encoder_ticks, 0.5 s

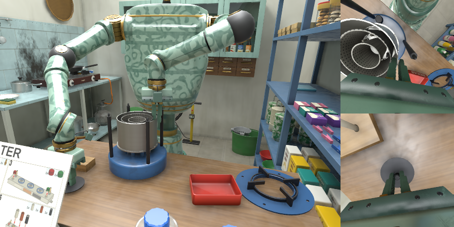R joints 70 25 -113 56 -108 61 -146, 503 -247 23, 0 -2 -100, 24 97 -2, 14. L joints 92 11 -115 113 101 -80 142, 311 14 195, 0 0 -100, -26 97 0, 8. Torso joints 455. Base. Camera 1066 169 463, -94 -13 -30, -14 99 2
2839,2336,767,2688,816,2744,384,14,3095,2173,737,3334,3200,1143,3666,8,455,0,0,2048

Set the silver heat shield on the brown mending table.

2838,2335,767,2686,816,2744,384,28,3101,2173,740,3337,3207,1141,3667,0,455,0,0,2048
